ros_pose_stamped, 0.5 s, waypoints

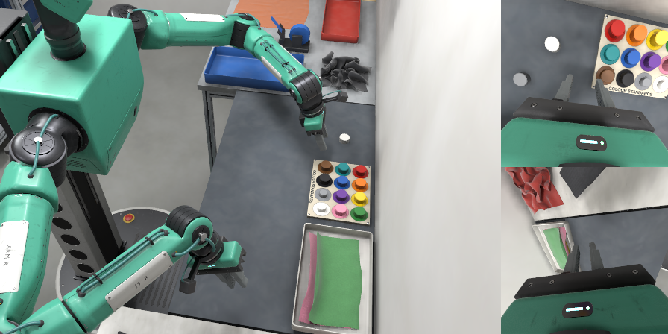R 511 -339 152, 42 1 -91, -91 -1 -42, 20. L 664 215 72, 34 0 -94, 0 -100 0, 44. Base. Camera 637 -817 1092, -13 65 -75, 98 19 0
right_pose: {position: {x: 0.5114, y: -0.3390, z: 0.1516}, orientation: {x: -0.694, y: 0.686, z: -0.153, w: 0.155}}
right_gripper: {position: 0.0199}
left_pose: {position: {x: 0.6640, y: 0.2147, z: 0.0715}, orientation: {x: -0.985, y: 0.000, z: -0.174, w: 0.001}}
left_gripper: {position: 0.0443}
base: {forward: 0.0000, left: 0.0000, turn_left: 0.000}

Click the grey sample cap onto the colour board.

right_pose: {position: {x: 0.5114, y: -0.3386, z: 0.1516}, orientation: {x: -0.694, y: 0.686, z: -0.153, w: 0.155}}
left_pose: {position: {x: 0.6397, y: 0.3558, z: 0.0455}, orientation: {x: -0.985, y: -0.001, z: -0.173, w: 0.001}}
base: {forward: 0.0001, left: 0.0001, turn_left: 0.000}
